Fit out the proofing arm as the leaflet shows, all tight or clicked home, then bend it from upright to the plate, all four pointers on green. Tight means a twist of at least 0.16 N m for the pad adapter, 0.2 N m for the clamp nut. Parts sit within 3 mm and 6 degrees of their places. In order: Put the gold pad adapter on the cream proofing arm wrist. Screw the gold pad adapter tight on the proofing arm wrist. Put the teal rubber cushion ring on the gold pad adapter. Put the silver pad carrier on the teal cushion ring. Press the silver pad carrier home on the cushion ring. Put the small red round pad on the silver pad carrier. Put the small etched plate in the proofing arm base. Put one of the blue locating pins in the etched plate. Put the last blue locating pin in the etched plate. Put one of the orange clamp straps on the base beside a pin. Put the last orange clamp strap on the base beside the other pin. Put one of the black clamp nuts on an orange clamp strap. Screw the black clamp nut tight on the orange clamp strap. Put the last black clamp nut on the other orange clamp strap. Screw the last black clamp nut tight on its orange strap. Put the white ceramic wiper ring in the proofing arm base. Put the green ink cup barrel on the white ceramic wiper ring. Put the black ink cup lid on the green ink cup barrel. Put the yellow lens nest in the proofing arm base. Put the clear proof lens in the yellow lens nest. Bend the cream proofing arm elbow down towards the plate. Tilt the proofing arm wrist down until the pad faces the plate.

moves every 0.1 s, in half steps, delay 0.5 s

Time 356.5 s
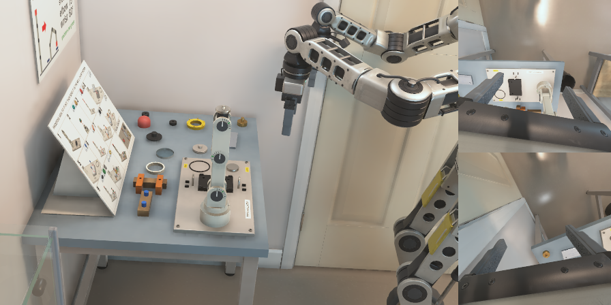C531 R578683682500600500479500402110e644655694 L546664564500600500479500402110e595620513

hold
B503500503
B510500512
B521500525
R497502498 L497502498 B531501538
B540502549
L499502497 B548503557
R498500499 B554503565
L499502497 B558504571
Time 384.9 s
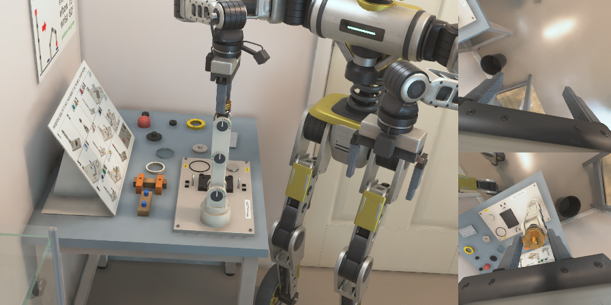C531 R503649551500600500490500400046e479609617 L580649477500600500584500445110e644611504

R500500500500388500500
R500500500500390500500e501496498
R500500500500390500500
R500500500500390500500
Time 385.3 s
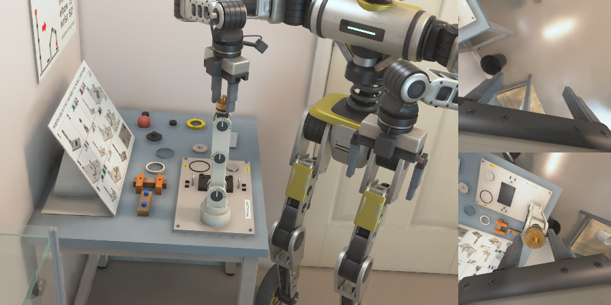C531 R503649551500600500567500426046e479609617 L580649477500600500584500445110e644611504

R500500500500390500500
R500500500500390500500
R500500500500390500500e500500500
R500500500500388500500
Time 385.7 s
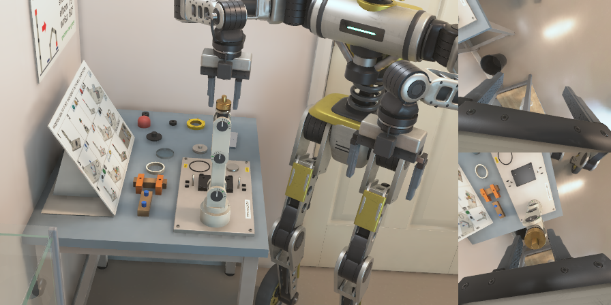C531 R503648551500600500599500511046e479609617 L580649477500600500584500445110e644611504

R500500500499388502500
R500502500500390500500
R500500500500390500500e499498502
R500500500500390500500
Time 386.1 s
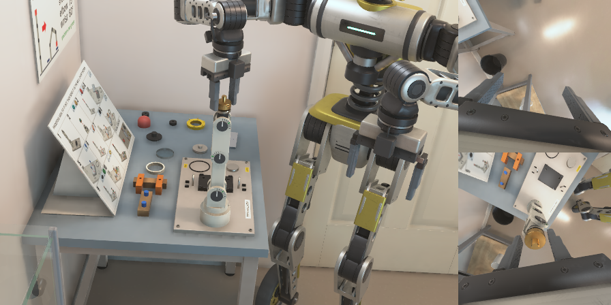C531 R503649551500600500559500581046e479610616 L580649477500600500584500445110e644611504

R500500500500398500500
R500500500500436500500
R500500500500476500500
hold
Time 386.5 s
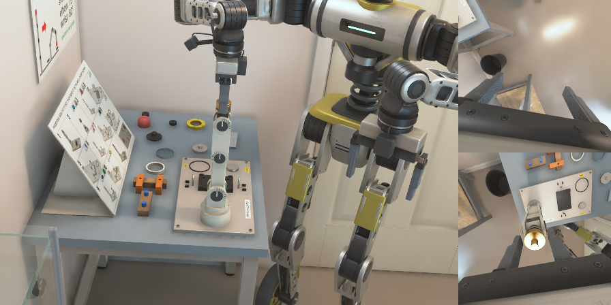C531 R503649551500600500490500600046e479611616 L580649477500600500584500445110e644611504

R500500500500500500476
hold
hold
hold
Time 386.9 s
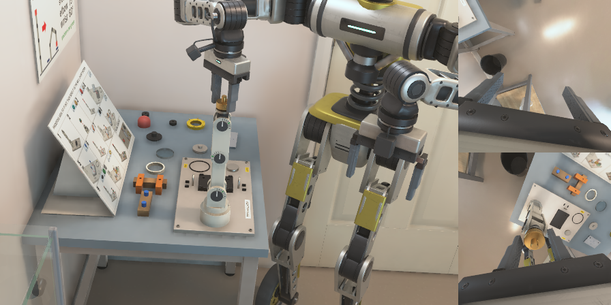C531 R503649551500600500436500577046e479611616 L580649477500600500584500445110e644610504

R497500501500508500500
R497500501500548500500
R497500501500590500500e499494502 Le501500498
R497500501500608500500
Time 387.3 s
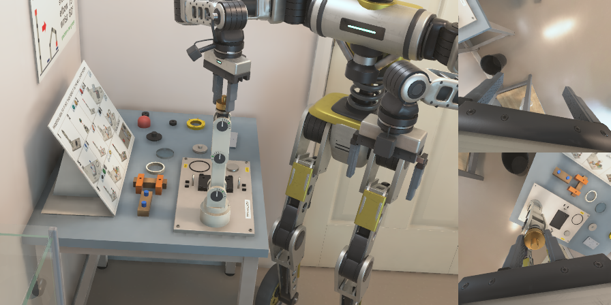C531 R504649551500600500435500576036e479611616 L580649477500600500584500445110e644610504

R497500501500610500500
R498500499500612500500
R498500499500612500500e500494500 Le501500498
R498498499500612500500
